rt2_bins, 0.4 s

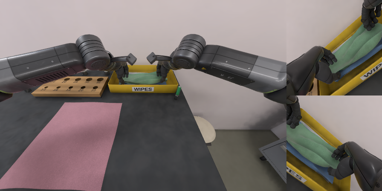R 696 -88 40, 20 6 -98, 97 14 21, 33, tips 15 23 124, 21 71 126, 4 71 125, -12 71 122, -28 74 110. L 684 96 40, 19 -6 -98, -97 16 -20, 33, tips 15 -23 124, 21 -71 126, 4 -71 126, -12 -71 122, -28 -73 110. Base. Head 0 22. Camera 274 0 306, 73 0 -68, 0 -100 0

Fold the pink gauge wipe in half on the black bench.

0 130 128 128 128 128 128 166 128 128 128 128 128 128 128 128 128 128 128 128 128 128 128 128 128 128 128 128 128 167 128 128 128 128 128 128 128 128 128 128 128 128 128 128 128 128 128 128 128 128
